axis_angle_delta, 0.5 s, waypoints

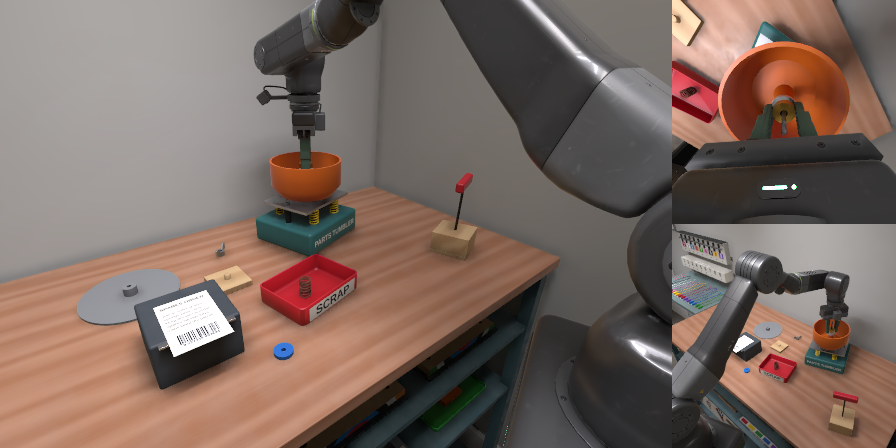R 691 -288 182, 0 0 -100, 58 -81 0, 31. Base. Camera 183 348 402, 50 -76 -42, -83 -56 0

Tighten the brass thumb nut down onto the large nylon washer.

position: 0.0 0.0 0.0; rotation: 0.00 0.00 -1.00 62.2; gripper: 0.0
base: 0.0 0.0 0.0
